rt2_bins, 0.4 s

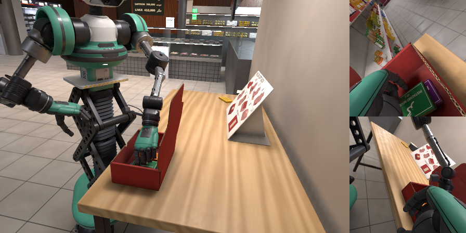R 345 -305 137, 3 21 -98, 18 96 21, 31, tips 15 24 124, 21 70 126, 4 70 125, -13 71 122, -27 72 109. L 549 -178 29, 6 3 -100, -49 87 0, 46, tips 15 -5 124, 15 -87 125, 6 -44 71, -10 -41 61, -21 -39 55. Base. Camera 1034 -599 487, -59 71 -39, 76 65 4

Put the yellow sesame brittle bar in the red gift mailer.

0 128 128 128 128 128 128 174 128 128 128 128 128 128 128 128 128 128 128 128 128 128 128 128 127 186 129 128 128 136 128 128 128 128 128 128 128 128 129 128 129 131 128 128 129 128 128 128
